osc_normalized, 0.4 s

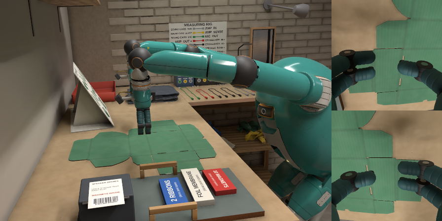R 676 -156 122, 0 14 -99, 0 -99 -14, 26, tips 0 -22 129, 12 21 130, -12 21 130. L 678 217 118, 0 -14 -99, -1 -99 14, 26, tips 0 22 129, 12 -22 130, -12 -22 130. Base. Camera 749 1202 455, -14 -95 -27, -99 16 -3

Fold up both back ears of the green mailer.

[0.024, 0.019, -0.473, 0.000, 0.000, 0.000, 0.58, 0.000, 0.000, 0.000, 0.000, 0.000, 0.000, 0.000, 0.000, 0.000, 0.017, 0.032, -0.470, 0.003, 0.001, 0.014, 0.58, 0.000, 0.000, 0.000, 0.000, 0.000, 0.000, 0.000, 0.000, 0.000, 0.000, 0.000, 0.000]
